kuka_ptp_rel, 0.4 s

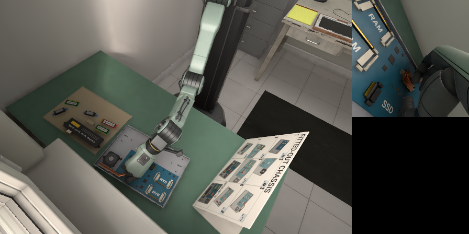R joints -12 38 71 -31 -76 0, 798 36 17, -1 -49 -87, 100 0 -2, 15, tips 22 31 129, 24 79 126, 7 52 90, -13 49 79. Torso joints 515. Base. Camera 991 291 836, -52 -24 -82, -51 86 7

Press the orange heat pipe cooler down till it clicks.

PTP_REL {A1 -0.43, A2 0.54, A3 1.72, A4 -0.29, A5 -2.20, A6 -0.45}
GRIP(17.4)
SET_index({index_x -0.1, index_y 2.4, index_z 2.2})
